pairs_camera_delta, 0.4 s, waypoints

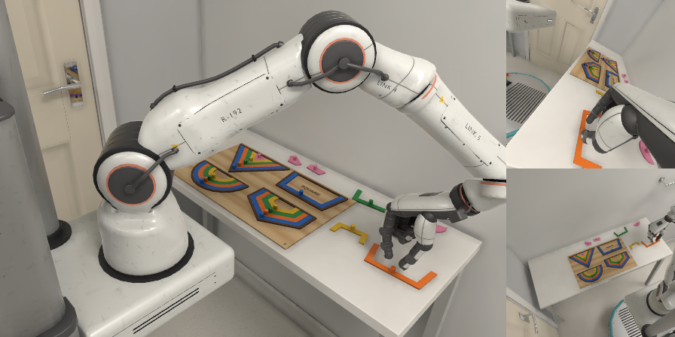R 321 196 951, -14 89 43, -60 -43 68, 6, tips 21 47 176, 22 86 178, 9 61 105, -14 57 94, -30 55 84. Base. Camera 690, 3 -86 -51

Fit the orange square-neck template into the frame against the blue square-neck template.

position x=-1 y=+21 z=+12 rotation rx=+0.0 ry=-1.6 rz=-1.0 grip=-1 thumb thumb_x=+0 thumb_y=+0 thumb_z=+0 index index_x=+0 index_y=+0 index_z=+0 middle middle_x=+0 middle_y=+0 middle_z=+0 ring ring_x=+0 ring_y=+0 ring_z=-1 little little_x=+0 little_y=+0 little_z=+0
